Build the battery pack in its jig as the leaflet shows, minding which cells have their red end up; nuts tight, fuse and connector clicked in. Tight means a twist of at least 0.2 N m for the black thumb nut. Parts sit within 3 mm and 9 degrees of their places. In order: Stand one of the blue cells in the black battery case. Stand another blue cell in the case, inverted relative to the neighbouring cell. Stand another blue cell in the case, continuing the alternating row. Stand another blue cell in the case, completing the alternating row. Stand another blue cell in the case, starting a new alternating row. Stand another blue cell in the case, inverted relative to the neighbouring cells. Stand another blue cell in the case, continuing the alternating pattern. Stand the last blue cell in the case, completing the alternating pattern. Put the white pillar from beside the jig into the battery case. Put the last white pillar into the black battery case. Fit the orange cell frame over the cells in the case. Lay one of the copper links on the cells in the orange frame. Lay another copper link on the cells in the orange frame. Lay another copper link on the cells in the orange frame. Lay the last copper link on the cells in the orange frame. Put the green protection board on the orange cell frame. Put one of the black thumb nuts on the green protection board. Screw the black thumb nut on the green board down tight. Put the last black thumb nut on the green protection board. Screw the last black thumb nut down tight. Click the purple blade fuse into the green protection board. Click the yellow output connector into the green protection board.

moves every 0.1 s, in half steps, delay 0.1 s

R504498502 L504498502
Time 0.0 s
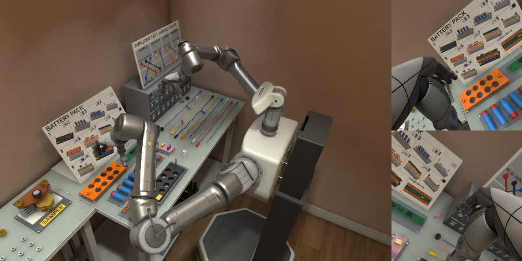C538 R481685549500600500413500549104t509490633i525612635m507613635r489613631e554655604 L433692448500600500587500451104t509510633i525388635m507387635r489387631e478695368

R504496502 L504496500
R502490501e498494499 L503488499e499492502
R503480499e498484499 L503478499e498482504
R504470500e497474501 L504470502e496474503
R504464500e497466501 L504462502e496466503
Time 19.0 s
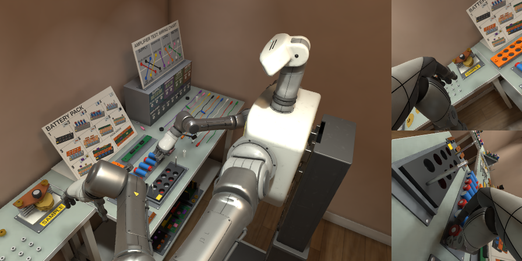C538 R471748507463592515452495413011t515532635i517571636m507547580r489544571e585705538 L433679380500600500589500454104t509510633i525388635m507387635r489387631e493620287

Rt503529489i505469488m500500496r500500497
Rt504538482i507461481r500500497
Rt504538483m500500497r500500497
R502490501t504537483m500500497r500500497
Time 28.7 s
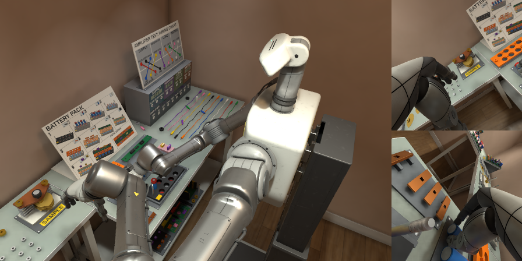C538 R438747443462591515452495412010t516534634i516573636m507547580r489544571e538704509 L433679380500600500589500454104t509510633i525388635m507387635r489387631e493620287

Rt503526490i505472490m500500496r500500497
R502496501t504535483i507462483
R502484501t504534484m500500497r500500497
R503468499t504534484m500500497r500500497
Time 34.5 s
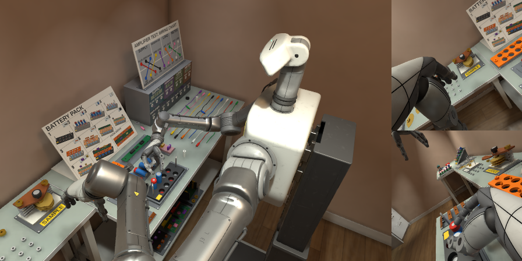C538 R471729469547544424415501448014t515531633i517575635m507548569r489546560e557706527 L433679380500600500589500454104t509510633i525388635m507387635r489387631e493620287

R430490484524478519500i500499500m500500507r500498508
R427502485525478521500m500500506r500499506
R430506484524480523500m500500502
R432508485524480523500m500500502r500500502
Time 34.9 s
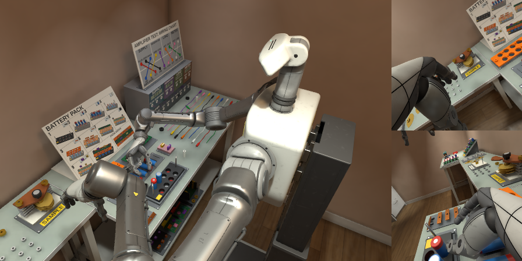C538 R455729467551563441425500434019t514526634i517576635m507547578r489543570e537696523 L432679380500600500589500454104t509510633i525388635m507387635r489387631e493620287

R432510485522480524500m500500502
R433512483521478526500
R433516483521478526500
R435518482521480526500
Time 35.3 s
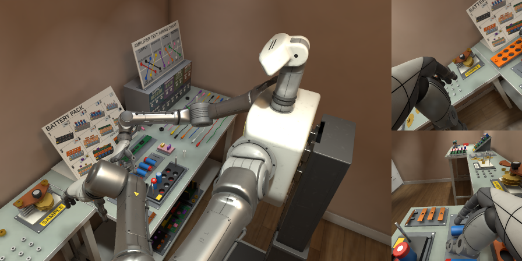C538 R440733464547579460436499423019t514526634i517576635m507547579r489543571e519684513 L433679380500600500589500454104t509510633i525388635m507387635r489387631e493620287

R440524482518482527500
R457526483515482525500
R479524488511488519500
R495516493508494511500e478466458
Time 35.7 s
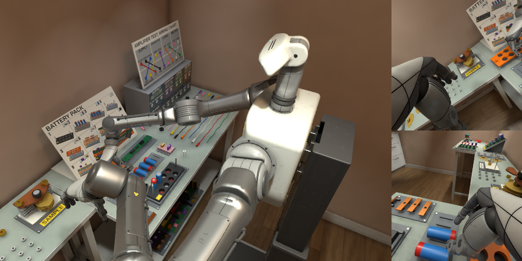C538 R428739461537589475447498415019t514526634i517576635m507547580r489543571e504670496 L433679380500600500589500454104t509510633i525388635m507387635r489387631e493620287

R503506499e488478479
Re494488490
R507496499501500503500
R507496499e497500496
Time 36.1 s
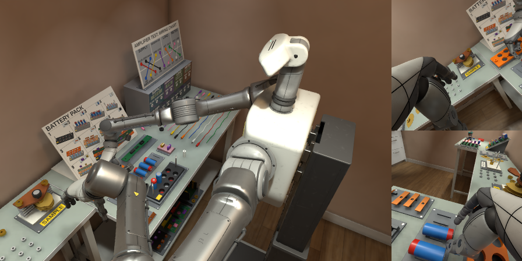C538 R427741461535591478449499414019t514526634i517576635m507547580r489543571e501665491 L433679380500600500589500454104t509510633i525388635m507387635r489387631e493620287

Re492490485
hold
R509496500500500500500
Rt500502500i499498500
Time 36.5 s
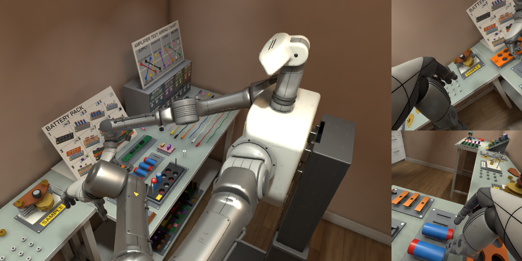C538 R427741460535591478449499414019t514526634i517576635m507547580r489543571e502666491 L433679380500600500589500454104t509510633i525388635m507387635r489387631e493620287

R509496500t500506499i500495499
R509498500t500501500i500499500
Rt500503500i500497500
Rt501511497i502489497m500500498r500500498
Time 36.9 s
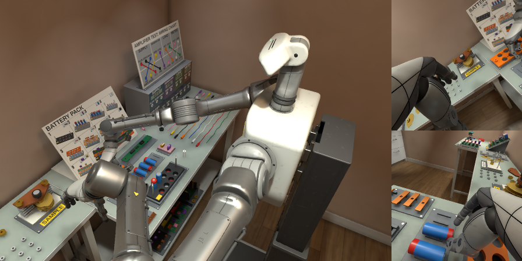C538 R427741461535591478449499414014t515529634i517573635m507547580r489543571e502666491 L433679380500600500589500454104t509510633i525388635m507387635r489387631e493620287

Rt500501500i500499500m500500501r500500501
Rt499496501i499504501r500500501
hold
Re497500492
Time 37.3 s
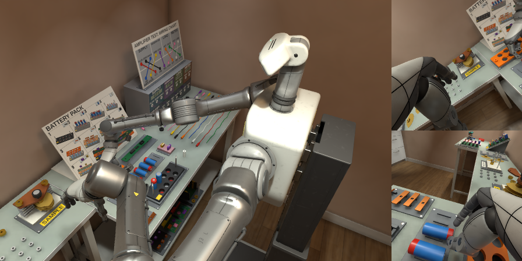C538 R427741461535591478449499414011t515532634i517571635m507547580r489543571e502666491 L433679380500600500589500454104t509510633i525388635m507387635r489387631e493620287

R509494500e504514506 L504502500e496500503
Rt500499500e510530525 L504510500e496510503
Re513540533 L504520500e496520503
Re508542529 L504528502e496528503
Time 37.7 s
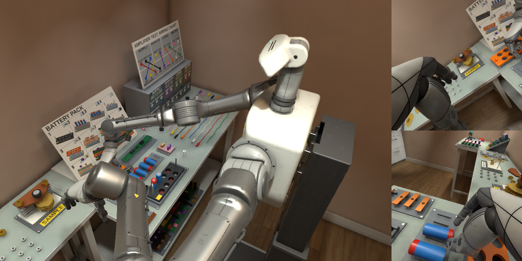C538 R428741460535591479449499414015t515529634i516573635m507547580r489543571e503669494 L433681380500600500589500454104t509510633i525388635m507387635r489387631e493621287

Re506538525 L503530499e498530504
Re502534519 L503530499e499530502
R504496500e498526513 L503526499e499526502
Re497516505 L504520500e496520503
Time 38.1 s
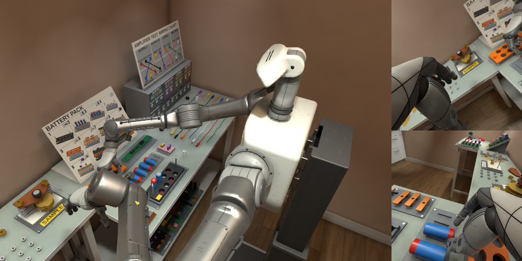C538 R428741460535591479449499414015t515528634i516573635m507547581r489543571e506679501 L433688380500600500589500454104t509510633i525388635m507387635r489387631e493628287

L504510500e496512505
hold
hold
R502508496500494500500
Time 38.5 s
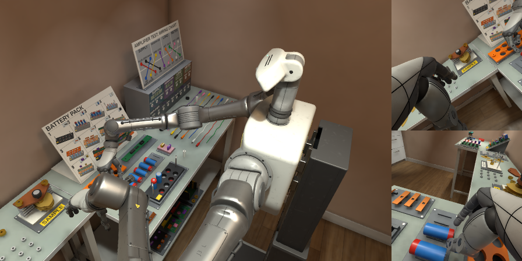C538 R428741461535591478449499414015t515528634i516573635m507547581r489543571e506681503 L433690380500600500589500454104t509510633i525388635m507387635r489387631e493631287

R501518494498490499500
R506522492500492500500
R512520495
R514516498
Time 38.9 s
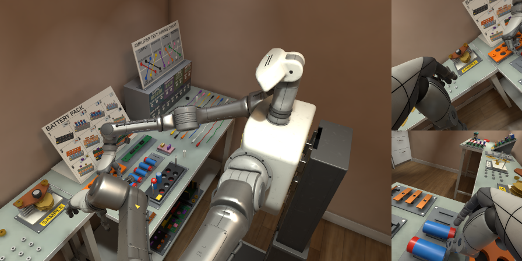C538 R428745459536591480453499411015t515528634i516573635m507547581r489543571e503678495 L432691380500600500589500454104t509510633i525388635m507387635r489387631e493631287

R513512500
hold
hold
R506500501t499496500
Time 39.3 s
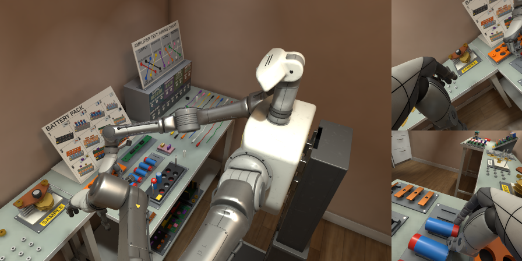C538 R429747459536591480453499412013t515531634i516573635m507547581r489543571e504680496 L433690380500600500589500454104t509510633i525388635m507387635r489387631e493631287

hold
Rt500499501i500499500
Rt500502501i500496500
Rt500503501i500495500
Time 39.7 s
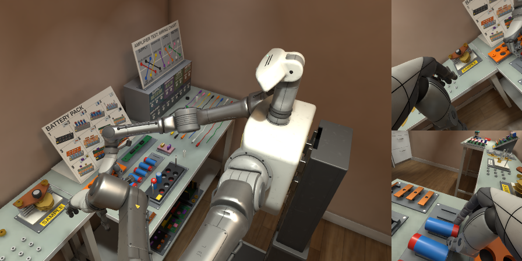C538 R429747459536591480453499411012t515531634i516572635m507547580r489543571e504680495 L433690380500600500589500454104t509510633i525388635m507387635r489387631e493631287

Rt500499500i500499500
Rt501514496i502487496m500500498r500500498
Rt503528489i505473489m500500496r500500497
R506494501t505538483i507464483r500500497
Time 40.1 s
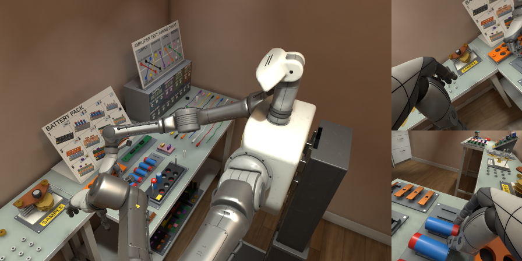C538 R429748459536591480453499412010t516532634i517570635m507547580r489543571e504680496 L433690380500600500589500454104t509510633i525388635m507387635r489387631e493631287

R506482501t504536484m500500497r500500497
R506466501t504536484m500500497r500500497
R505450498t504536483m500500497r500500497
R504440500499498502500t504536483m500500497r500501497
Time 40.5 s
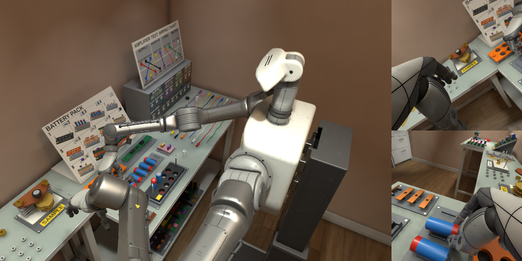C538 R429743459536591480453499412008t516534634i516569635m507547575r489544566e505681499 L433690380500600500589500454104t509510633i525388635m507387635r489387631e493631287

R507430499505494513500t504536484m500500497r500501497
R512424499511490528500t504535484i507464483m500500497r500501497
R518422500515488534500t504535484m500500497r500501497e526506566
R520424501513488533500t504535484m500500497
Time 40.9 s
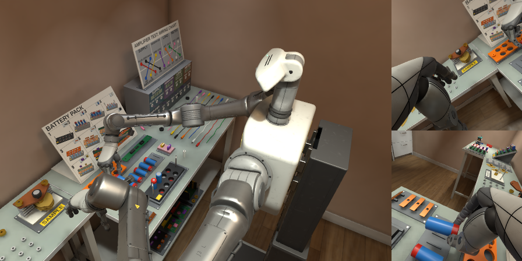C538 R429731459527595486457499410008t516534634i516569635m507547571r489545563e509683509 L433691380500600500589500454104t509510633i525388635m507387635r489387631e493631287

R525426503512488535500t504535484m500501498r500501499
R533432505510488534500t504536484m500501498r500501499
R548442512510486534500t504536484
R558454517510486534500t504535484
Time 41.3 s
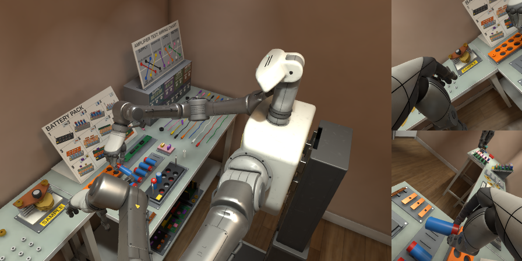C538 R434714460499600498467498406008t516534634i517569635m507548568r489546560e516683522 L433691380500600500589500454104t509510633i525388635m507387635r489387631e493632287

R567472522509488536500t504535484
R574488522508488535500t504535484
R577498524508486535500t504536484
R577502524508486535500t504535484
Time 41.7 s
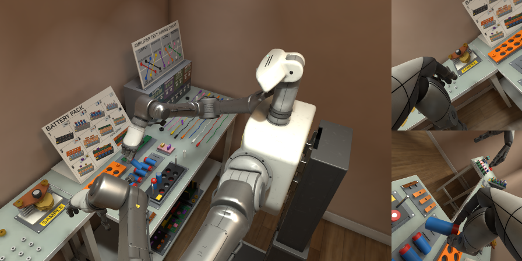C538 R447709465472596504476497403008t516534634i517569635m507548567r489546560e529689534 L433690380500600500589500454104t509510633i525388635m507387635r489387631e493632287

R577504524506488534500t504535484
R577504524505488536500t504535484
R576504526505488536500t504535484
R576506526503486535500t504535484
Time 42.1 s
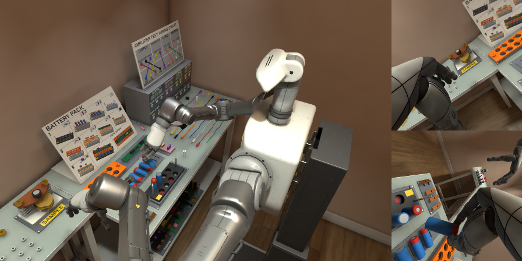C538 R462709470447585504486496401008t516534634i517569635m507548567r489546560e549697544 L433690380500600500589500454104t509510633i525388635m507387635r489387631e493632287

R573518524502486537500t504535484
R566532523502488537500t504535484
R555548520500488536500t504535484
R542562514500488538500t504535484e621530490
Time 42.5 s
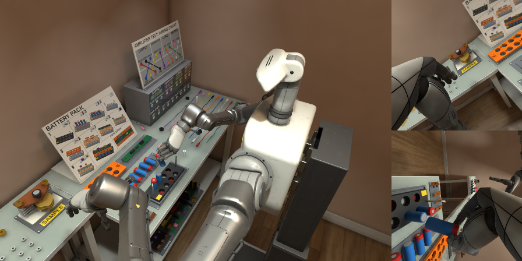C538 R475713475426567500496496400008t516534634i517569635m507548567r489546560e575705549 L433690380500600500589500454104t509510633i525388635m507387635r489387631e493632287

R529570510500488538500t504535484e602522487
R519568507499488535500t504535484e573506496
R509554504499492526500t504535484e541494502
R505538504498496517500t504535484e520492505
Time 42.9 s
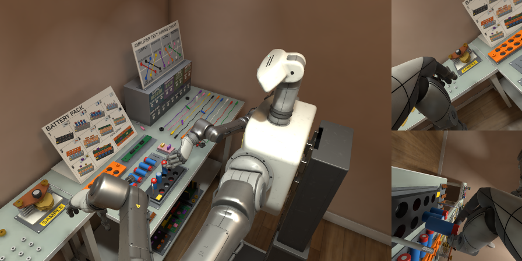C538 R480725476413548493506495400008t516534634i517569635m507548567r489546560e596709547 L433690380500600500589500454104t509510633i525388635m507387635r489387631e493632287

R503518504500498509500t504535484e506494505
Rt503535484e500496504
Rt503535484
Rt503535484
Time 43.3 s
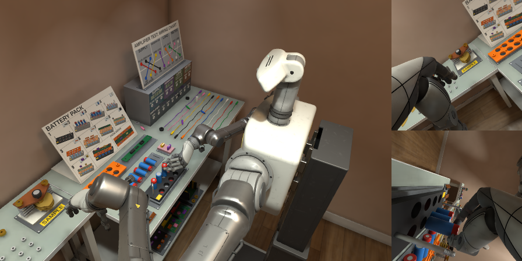C538 R480730477409541491508496400008t516534634i517569635m507548567r489546560e599708548 L433690380500600500589500454104t509510633i525388635m507387635r489387631e493632287

Rt503535484
R498500499503500499500t503535484
R496504500504500500500t503535484
R497508501t503535484
R502512501t503535484
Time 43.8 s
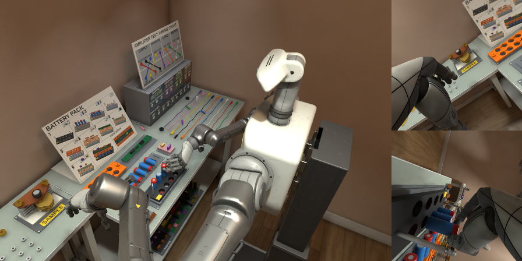C538 R479731477409542492508498400008t516534634i517569635m507548567r489546560e598708547 L433690380500600500589500454104t509510633i525388635m507387635r489387631e493632287

R502516501t503535484
R502518501t503535484
R502516501t503535484
R503510499t503535484
